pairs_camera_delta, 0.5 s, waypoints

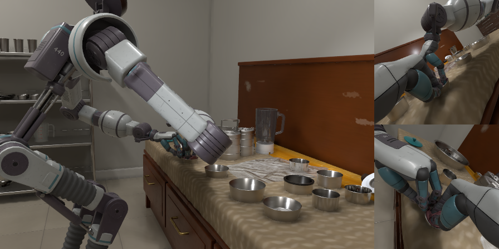R 14 169 1656, -6 98 18, 35 -15 93, 0, tips 20 39 152, 29 58 153, 6 57 152. L -35 152 1668, 59 80 -8, -73 57 36, 0, tips 19 -49 152, 31 -61 154, 6 -64 155. Base. Camera 1012, 1 -99 -16

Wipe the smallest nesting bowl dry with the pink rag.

R: position x=+12 y=+3 z=+0 rotation rx=+0.1 ry=+0.0 rz=+0.1 thumb thumb_x=+4 thumb_y=+26 thumb_z=-9 index index_x=-1 index_y=-15 index_z=-7 middle middle_x=+1 middle_y=-5 middle_z=-3 | L: position x=+0 y=+3 z=+1 rotation rx=-0.1 ry=-0.1 rz=+0.5 thumb thumb_x=+1 thumb_y=-2 thumb_z=+0 index index_x=-1 index_y=+1 index_z=-1 middle middle_x=+0 middle_y=+4 middle_z=-1 | base forward=+0 left=+0 turn_left=+0.0
